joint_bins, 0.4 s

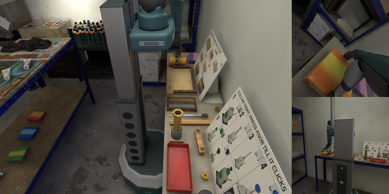R joints -72 78 104 -40 -14, 199 459 34, 15 -2 -99, 11 99 0, 96, tips 16 -24 117, 21 118 116, 4 117 120. Torso joints 898. Base. Camera 143 -856 735, -13 76 -64, 99 12 -6

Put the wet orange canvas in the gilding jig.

128 124 131 128 128 255 128 127 128 128 127 129 128 128 128 128 128 128 128
